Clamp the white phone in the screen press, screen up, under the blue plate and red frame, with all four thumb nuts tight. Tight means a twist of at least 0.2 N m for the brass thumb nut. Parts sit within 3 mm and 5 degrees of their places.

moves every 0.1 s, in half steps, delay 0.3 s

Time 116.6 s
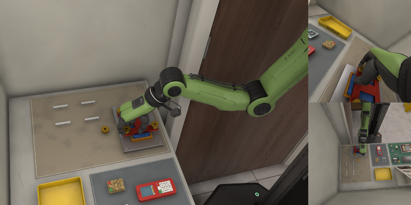C548 R506705402500600500401500484024t515521624i516577626m506544574r490540566e600674418

R523500511i500493499
R523502502i501493500
R521500492500496500500i501493500
R518500482500494500500i501494500
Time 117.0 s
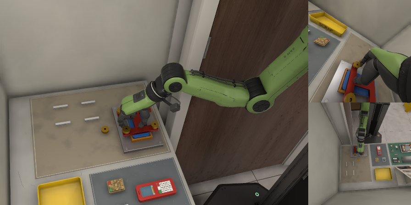C548 R508705407499600500401499490024t515521624i514576625m506544574r490540566e602675420

R512500474499492498500i501497500
R506502468499490498500i501500500
R497502468500490500500
R490502471500490500500i500505500
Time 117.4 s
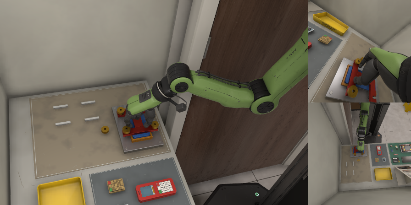C548 R512705406499600500401499488020t515521624i515568625m506544574r490540566e606677419

R484500481i500506501
R481500489
R479500499i499504501
R480500505500502500500i499503500
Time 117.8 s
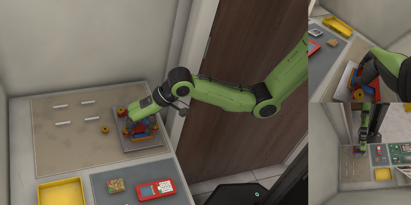C548 R512705401500600500402500482020t515521624i516569625m506544574r490540566e605676416

R483498515500506500500i499501500
R488498526500508500500
R494500532500510500500
R500500536500510500500i499497499
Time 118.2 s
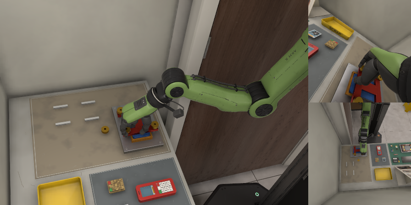C548 R508705400500600500402500481021t515521624i516571626m506544574r490540566e602675416

R511502530500508500500i499494499
R520500522500506500500i500493499
R523500511i500492499
R523500502i501493499
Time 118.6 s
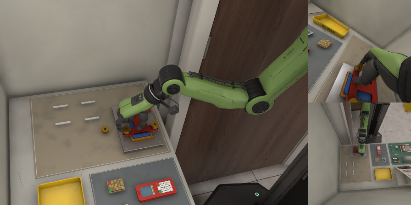C548 R506705405500600500401500488025t515521624i515578626m506544574r490540566e601675420

R521500492500496500500
R519502484500494500500
R511500486
Ri501500500
